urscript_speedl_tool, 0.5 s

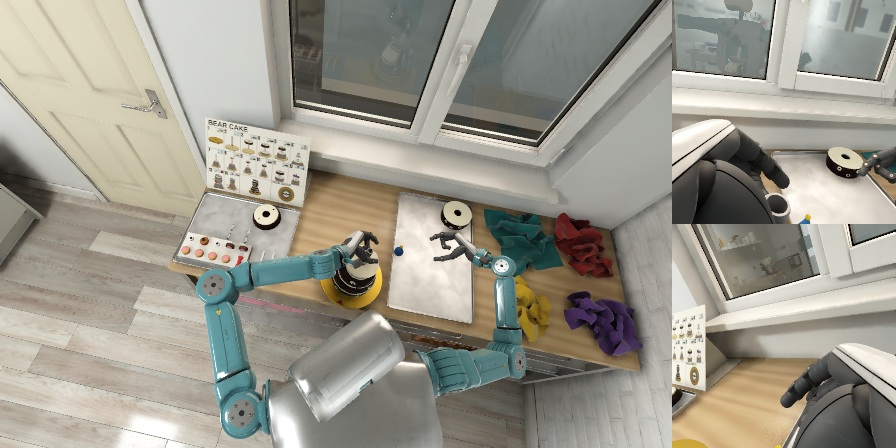R 424 1075 521, -87 49 -4, -3 1 100, 42, tips 15 8 125, 15 85 126, 6 44 74. L 192 986 462, 78 63 -4, -8 3 -100, 32, tips 15 -15 124, 15 -79 125, 6 -45 76. Base. Camera 1263, 6 87 49, 100 -7 0

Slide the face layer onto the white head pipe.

speedl(in_tool([0.000, 0.000, 0.000, 0.00, 0.00, 0.00]), a=5) # right
rq_move(144) # right
set_thumb([0.000, 0.000, 0.000]) # right
set_index([0.000, 0.000, 0.000]) # right
set_middle([0.000, 0.000, 0.000]) # right
speedl(in_tool([0.000, 0.000, 0.000, 0.00, 0.00, 0.00]), a=5) # left
rq_move(170) # left
set_thumb([0.000, 0.000, 0.000]) # left
set_index([0.000, 0.000, 0.000]) # left
set_middle([0.001, 0.002, -0.002]) # left
set_base([-0.009, -0.031, 0.035])
